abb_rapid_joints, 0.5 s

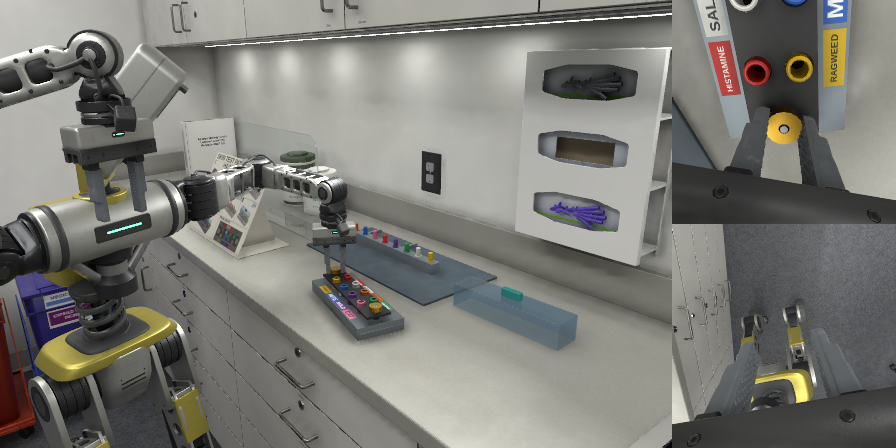R joints 151 27 -114 84 141 -105 52, 369 -135 406, 0 0 -100, 0 -100 0, 47. L joints 93 114 -96 120 87 -88 -41, 237 490 66, 0 0 -100, -73 -68 0, 26. Torso joints 449. Base. Camera 1080 -510 610, -61 73 -31, 77 63 -4
T_ROB_R: MoveAbsJ [151.1,27.3,-114.0,83.9,141.3,-104.6,51.6], vmax, fine, tool0;
T_ROB_R: g_MoveTo 46.5;
T_ROB_L: MoveAbsJ [92.9,113.8,-95.7,120.3,87.3,-87.9,-40.6], vmax, fine, tool0;
T_ROB_L: g_MoveTo 25.9;
Set_torso [448.7];
Set_base [0.0,0.0,0.0];

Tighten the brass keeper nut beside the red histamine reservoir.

T_ROB_R: MoveAbsJ [151.1,27.3,-114.0,83.8,141.3,-104.7,51.6], vmax, fine, tool0;
T_ROB_L: MoveAbsJ [92.5,113.6,-95.3,120.2,87.6,-87.7,-100.0], vmax, fine, tool0;
T_ROB_L: g_MoveTo 0.0;
